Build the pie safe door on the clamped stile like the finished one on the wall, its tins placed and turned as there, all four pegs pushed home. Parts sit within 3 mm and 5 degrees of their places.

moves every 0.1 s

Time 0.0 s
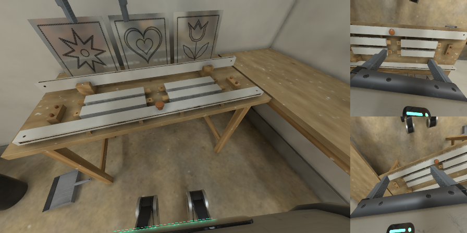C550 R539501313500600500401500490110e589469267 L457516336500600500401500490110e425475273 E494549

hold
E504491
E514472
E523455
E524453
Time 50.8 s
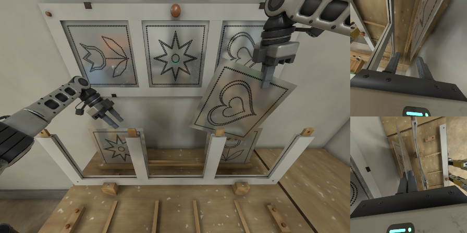C533 R578529346522597505499506400002e596502283 L432583363552586500499501600046e407545292 E500532

R531460490498500485500e486465484 L481515508501500506500
R529458490497499485500e482468486 L490507504
R526459490497499485500e482475490
R520467492497499488500e484482492 L499500501501500501500
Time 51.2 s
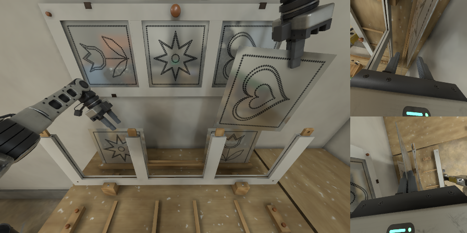C533 R589513342543590502500502400002e589489277 L429586365549587500499500600046e410544293 E500532

R513477494498499492500e487486494
R506487497499500496500
hold
hold
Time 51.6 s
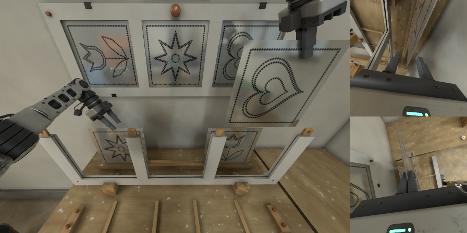C533 R592508341548588500501500400002e585485276 L429586365548588501499500600046e409544293 E500532

R500500500
R500500498
R500501491
R500502485
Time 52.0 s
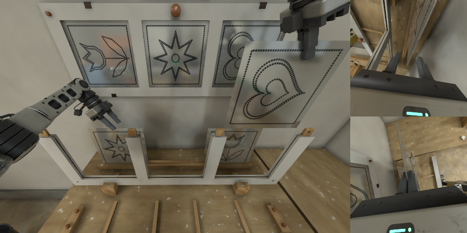C533 R592508338548588501501500400002e587485275 L429586365548588501499500600046e409544293 E500532

R500506483e515496485
R500510486e514498487
R500513492e511502493
R500515497e508504498
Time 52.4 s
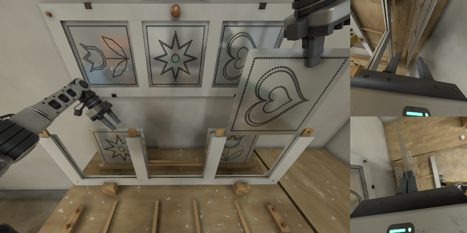C533 R592513334548588501501500400002e593485270 L429586365548588501499500600046e409544293 E500532

R500518500e507505499
R499523500
R500535500
R500547500
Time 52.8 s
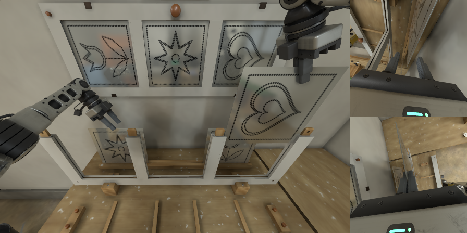C533 R592526334548588501501500400002e597488270 L429586365548588501499500600046e410544293 E500532

R500554500e515516502
R500555500e512515503
R500555500e510517506
R499555500
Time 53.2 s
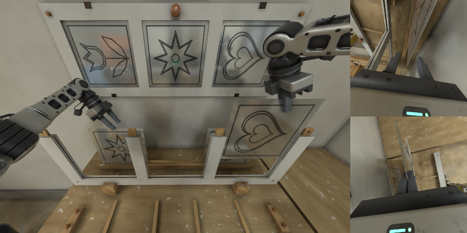C533 R592546334548588501501500400002e602495271 L429586365548588501499500600046e409544293 E500532

R500556499e512526510
R500555499e511528511
R500551500499499501500e509530511
R499544500e506527510
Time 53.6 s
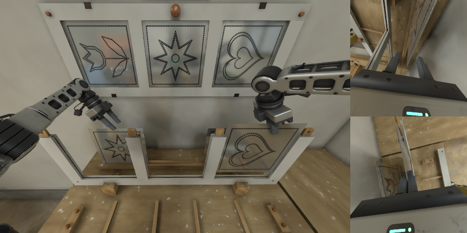C533 R592572334548588500501500400002e607507276 L429586365548588501499500600046e409544293 E500532

R499533500e505522507
R500522499e504517504
R500514499e503512502
R500510500
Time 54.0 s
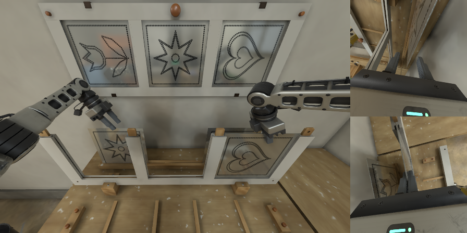C533 R592582334548588500501500400002e608514278 L429586365548588501499500600046e409544293 E500532

R499506500
hold
hold
hold
R500502500500500500524
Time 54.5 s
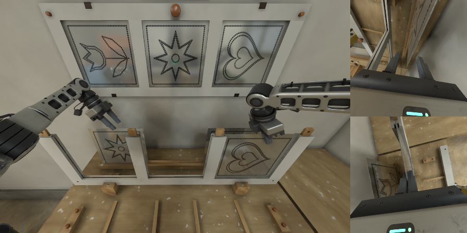C533 R592582334548588501501500400002e608515279 L429586365548588501499500600046e409544293 E500532

R500500500
hold
hold
hold
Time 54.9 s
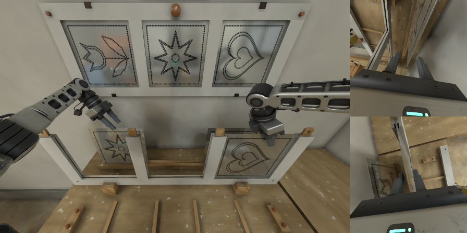C533 R592582334548588501501500400026e608515278 L429586365548588501499500600046e409544293 E500532

hold
hold
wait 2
L505510500
L510520500
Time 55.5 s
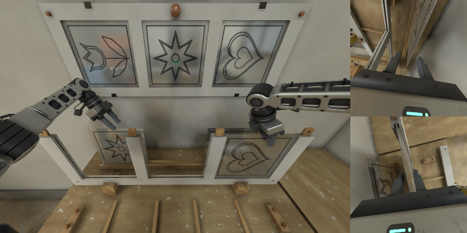C533 R592582334548588501501500400026e608515278 L429586365548588501499500600046e409545293 E500532

L514528500499500500500
L516529500
L515528500
L513522500
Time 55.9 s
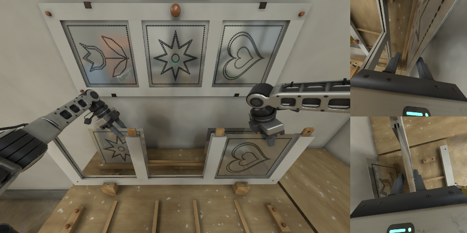C533 R592582334548588501501500400026e608515278 L436599365548588500499501600046e411551293 E500532

L507512500
L502504500
hold
L500500500500500500460
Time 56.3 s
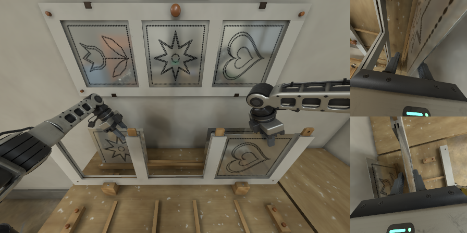C533 R592582334548588501501500400026e608515278 L438602365548588500499500600046e412553293 E500532

L500500500500500500460
L500500500500500500460
hold
hold
hold
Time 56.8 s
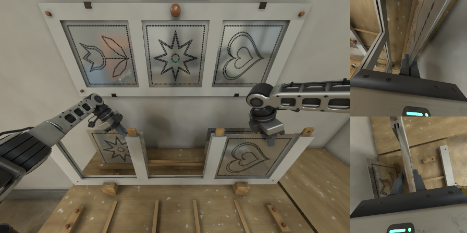C533 R592582334548588501501500400026e608515278 L438602365548588500499500600002e412553293 E500532

R496492500 L500490500
R491483500 L500479500e495489500
R485472500 L504466499e493484499
R481466501 L511459497
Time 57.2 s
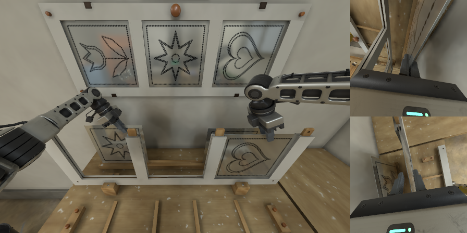C533 R588574334548588501501500400026e607512279 L439592365548588500499501600002e410550293 E500532

R479469510500500501500 L522456494
R479480521499499502520 L531456491501501499500
R484500533499499502500 L537458490
R488518539500500502500e471509526 L539459490500501499500
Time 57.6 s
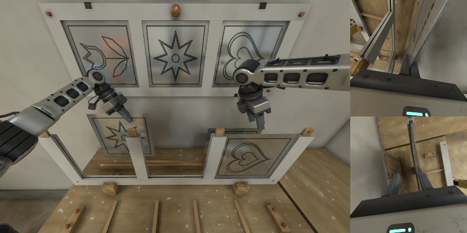C533 R580568344546589500502499400046e598509285 L452574361549587500499500600002e409545293 E500532

R487527540500501501500 L540460490501501498500
R484528539500502500500 L540460489
R482529536501501498500 L538460488501501498500
R483529533 L539459489502501498500e512482507
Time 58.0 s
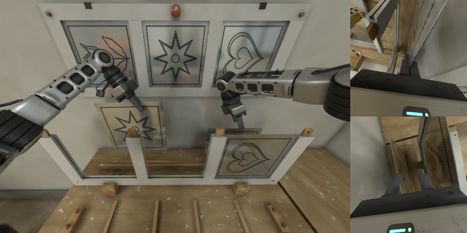C533 R573580360547588499500499400046e583518296 L469558356551586501500499600002e413540295 E500532

R487524525501499498500 L538459489
R491516517 L538458488501500499500
R495507509501499499500 L538458488501500499500
L538459488
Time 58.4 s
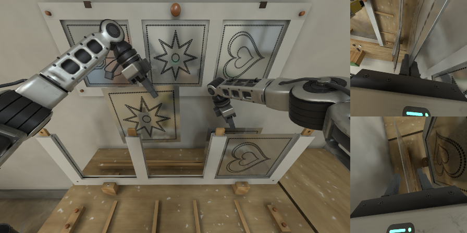C533 R569585366548588500501499400046e572525301 L485540352552585502500497600002e421531298 E500532

L537460487
R501501500 L538460486
L537460486500499501500
L537460486499499502500
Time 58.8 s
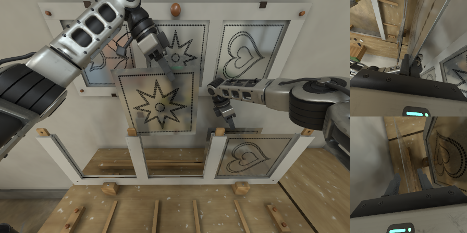C533 R569586366548588500501500400046e572525301 L501523346551586502500498600002e433520300 E500532

L536462486499499503500
L535464486499500502500
L527471488499500502500
L518479492
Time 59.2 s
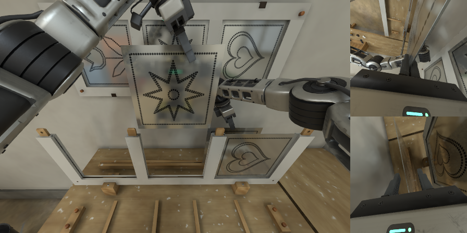C533 R569586366548588500501500400046e572525301 L513510341549587501500500600002e450506297 E500532

L509489497500499501500
hold
hold
L499500500
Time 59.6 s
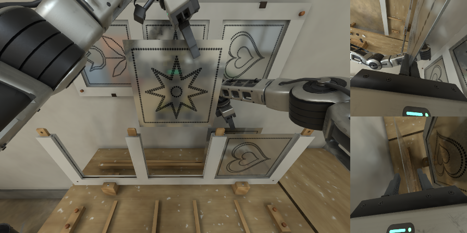C533 R569586366548588500501500400046e572525301 L516508340548588501499500600002e454503295 E500532

L499500498
L500500491e490501503
L500501484e484505505
L499506483499501501500e483509505
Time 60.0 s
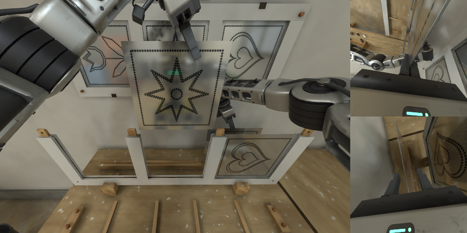C533 R569586366548588500501500400046e572525301 L516509336548588501499499600002e450505296 E500532

L499511486e485512504
L499513492
L500514497500500500500
L500517499
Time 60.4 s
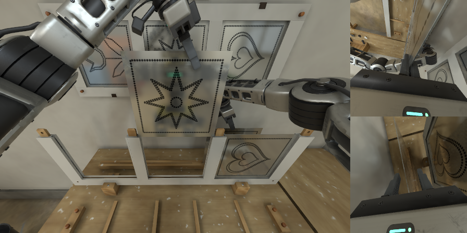C533 R569586366548588500501500400046e572525301 L516515333548588500499500600002e444510298 E500532

L500524500
L499535501
L499546500
L500553500
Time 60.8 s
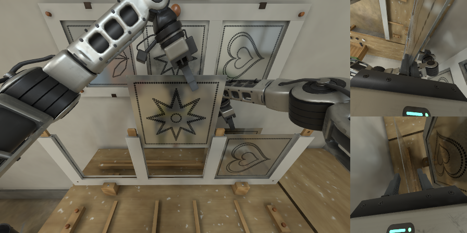C533 R569586366548588500501500400046e572525301 L516531333548588500499500600002e439521301 E500532

L500555500
L500556499e485532501
L500556499
L499556500
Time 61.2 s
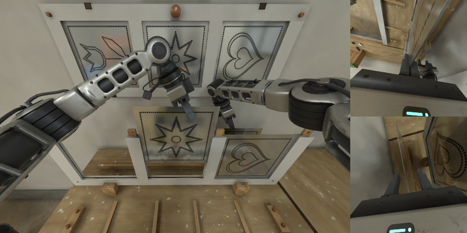C533 R569586366548588500501500400046e572525301 L516553333548588500499500600002e432536302 E500532

L499555500
L499551500
L500545500
L500533500
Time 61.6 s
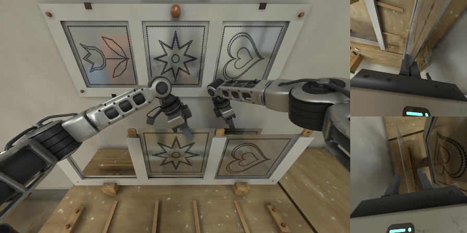C533 R569587366548588500501500400046e572525301 L516577333548588500499500600002e429549300 E500532

L500522500
L500514499
L500511499
L499506500
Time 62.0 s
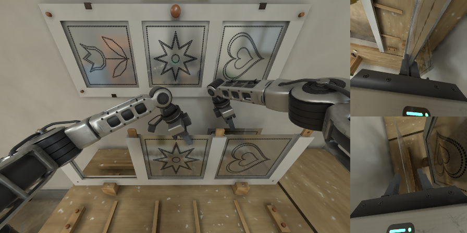C533 R569586366548588500501500400046e572525301 L516583333548588500499500600002e429554299 E500532

L499502500
R500500500
hold
L499502500500500501524
hold
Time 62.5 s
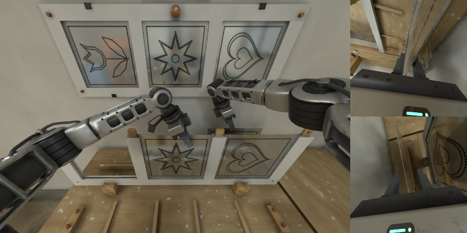C533 R569586366548588500501500400046e572525301 L516583333548588500499500600026e429554299 E500532

L500499500
hold
hold
hold
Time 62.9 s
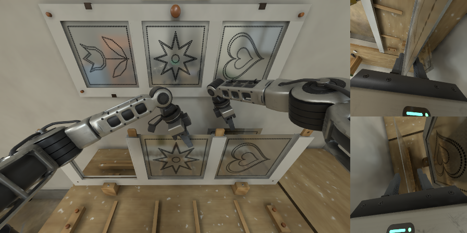C533 R569586366548588500501500400046e572525301 L516583333548588500499500600026e429553299 E500532

R505509500
R511519500
R515528500
R516530501
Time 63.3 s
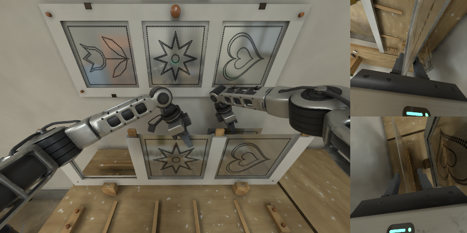C533 R574595366548588500501500400046e574529301 L516583333548588500499500600026e429553299 E500532

R515527500
R512522500501500500500
R507513500
hold
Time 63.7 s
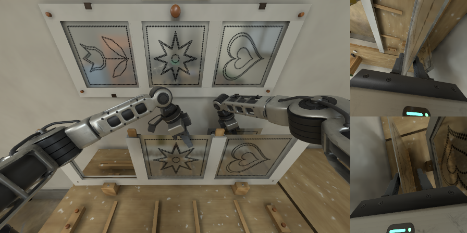C533 R578603366548588501501500400046e576534301 L516583333548588500499500600026e429553299 E500532

R500500500
R500500500500500500460
R500500500500500500460
R500500500500500500460
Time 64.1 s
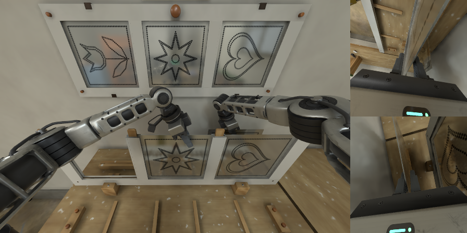C533 R578603366548588501501500400010e576534301 L516583333548588500499500600026e429553299 E500532

hold
hold
hold
R500490500e499491500 L495491500e496493501
R498479500 L490481500e491487501
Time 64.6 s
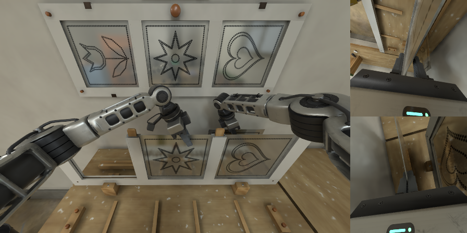C533 R578602366548588500501500400002e576533301 L515581333548588500499500600026e428552299 E500532

R491469501501501502500 L482468500
R482465501502502506500 L477460500500500499500
R469467501503503512500 L474461502500501493500
R460472501504504516500 L473468504500502487504
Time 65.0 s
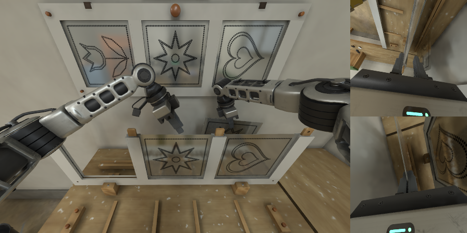C533 R571588367539592502498502400002e576525300 L506566333551586500500500600026e421546298 E500532

R455477501504504517500 L474479505500502484500
R456479501504504518500e498489500 L477486506501502482500
R459480501503504518500 L478488506501502481500
R462480502503504518500 L478487506500502481500
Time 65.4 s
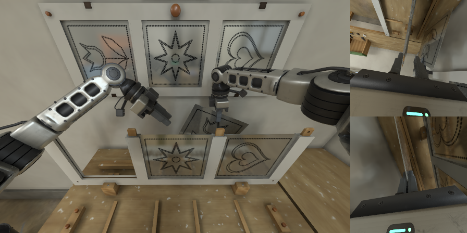C533 R551578367511599505490506401002e576521299 L495558336574568499503498600030e410552292 E500532

R464481501503503519500 L476485505500501481500
R466481502503503519500 L474482505500501481500
R468480502502503519500 L474478505499501481500
R470479502502502519500 L474476505499502481500
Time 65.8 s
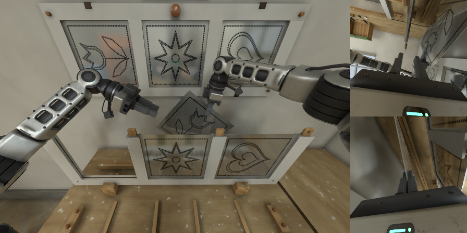C533 R536570368483598509484506401002e578521299 L484549338590544497504498600030e403558285 E500532

R474479502503502519500e509498497 L476476505499501481500
R476479501503502519500 L479476505498500481500
R478477501502502519500 L483477505498499481500
R480477501502501519500 L485478506499499481500
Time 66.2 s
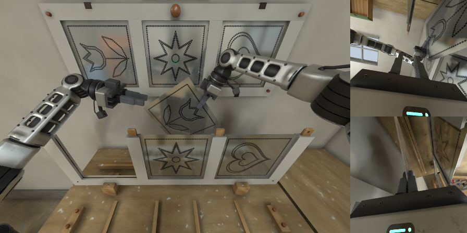C533 R526561368457590513480504402002e582521298 L475540340598518497503499600030e401563282 E500532

R481477502503501519500 L488479506499499481500e501510496
R483476502503501519500 L490479506499498481500
R485476501503501519500 L491480506499498482500
R487476500503500519500 L492482505499498483500
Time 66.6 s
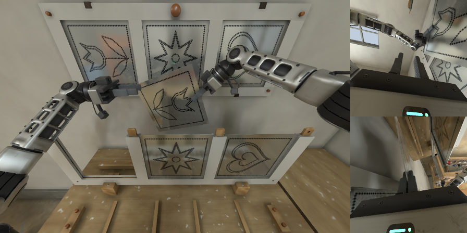C533 R520552369438576516478503403002e586524297 L471532343600494499501499600030e402567280 E500532

R488476500503500519500e512508495 L494485504499499486500
R489475500503501520500e511509497 L495490502499499490500
R490474500503501520500e511511496 L497495501500499494500
R492476499503501519500
